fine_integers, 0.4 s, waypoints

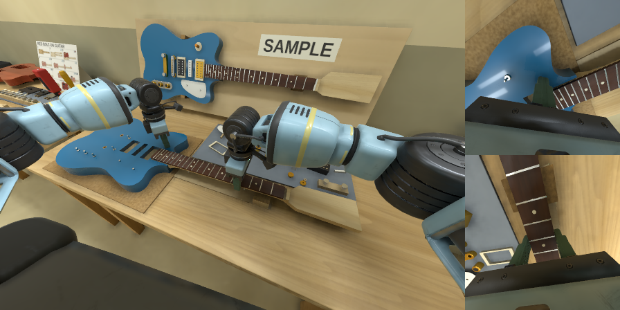R 489 73 892, 0 -2 -100, -99 11 0, 47. L 575 393 900, 0 0 -100, -74 -67 0, 0. Base. Head 15 45. Camera 195 19 1303, 68 19 -71, 26 -97 0
48943,7341,89179,20856,-23324,152,4662,57497,39268,90005,-28645,12801,10,0,0,0,0,2638,7850

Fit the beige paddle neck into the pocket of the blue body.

49020,7536,89277,20951,-23406,-46,3631,57514,39247,89503,-28659,12825,94,14,-23,-1,-1,2646,7838
